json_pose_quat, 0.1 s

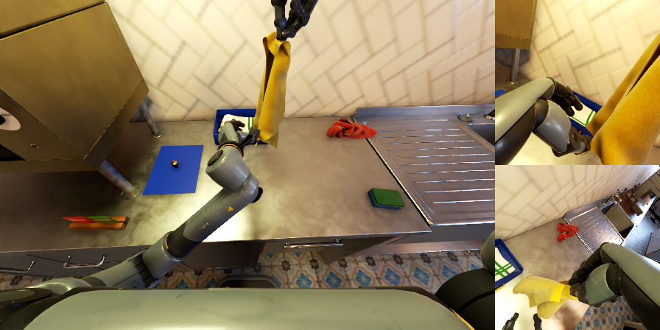R 564 -76 1367, -8 19 -98, 30 -93 -21, 0, tips 17 44 123, 24 55 126, 6 44 121, -14 43 56. L 541 2 1111, 64 -56 -53, -70 -70 -11, 45, tips 17 -17 124, 26 -78 125, 6 -78 124, -13 -40 67. Base. Head 0 52. Camera 126 0 1465, 62 0 -78, 0 -100 0
{"right": {"position": [0.564, -0.076, 1.367], "rotation": [0.102, -0.982, -0.156, 0.024], "gripper": 0.000, "thumb": [0.017, 0.044, 0.123], "index": [0.024, 0.055, 0.126], "middle": [0.006, 0.044, 0.121], "ring": [-0.014, 0.043, 0.056]}, "left": {"position": [0.541, 0.002, 1.111], "rotation": [0.139, 0.796, -0.360, 0.467], "gripper": 0.045, "thumb": [0.017, -0.017, 0.124], "index": [0.026, -0.078, 0.125], "middle": [0.006, -0.078, 0.124], "ring": [-0.013, -0.040, 0.067]}, "base": [0.000, 0.000, 0.000], "head": [-0.001, 0.899]}

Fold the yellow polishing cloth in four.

{"right": {"thumb": [0.022, 0.071, 0.109], "index": [0.022, 0.035, 0.118], "middle": [0.006, 0.037, 0.116], "ring": [-0.013, 0.042, 0.057]}, "left": {"rotation": [0.140, 0.796, -0.361, 0.466], "gripper": 0.044, "thumb": [0.017, -0.016, 0.124], "index": [0.027, -0.078, 0.125], "middle": [0.006, -0.077, 0.124], "ring": [-0.013, -0.040, 0.066]}}
